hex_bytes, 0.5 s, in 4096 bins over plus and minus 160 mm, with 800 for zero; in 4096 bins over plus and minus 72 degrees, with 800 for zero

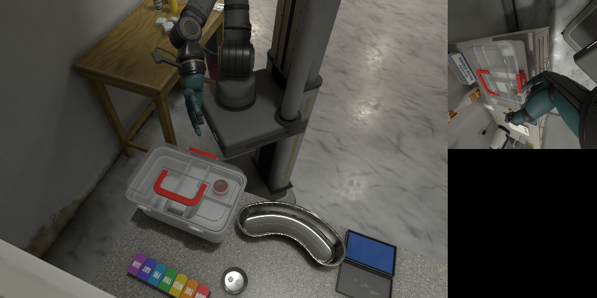R -64 506 452, 24 -4 -97, -2 100 -5, 38, tips 13 5 105, 13 74 105, 5 37 62. Camera 699, -1 80 59, 100 1 0

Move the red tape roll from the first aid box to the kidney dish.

7F1A3F7E5800800800864800800800800800800800800800
